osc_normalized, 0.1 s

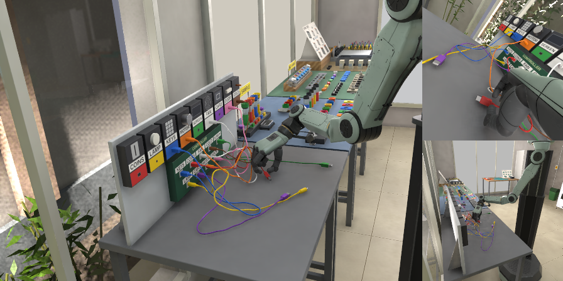R 264 -481 866, 25 -3 -97, 96 11 24, 10, tips 22 36 129, 24 77 131, 8 52 89, -13 49 80. Base. Camera 825 767 1550, -26 -89 -36, -95 31 -8

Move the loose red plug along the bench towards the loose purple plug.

[-0.004, -0.014, -0.009, -0.035, -0.001, -0.004, 0.83, 0.000, 0.000, 0.000, 0.000, 0.000, 0.000, 0.000, 0.000, 0.000, 0.000, 0.000, 0.000, 0.000, 0.000, 0.000]
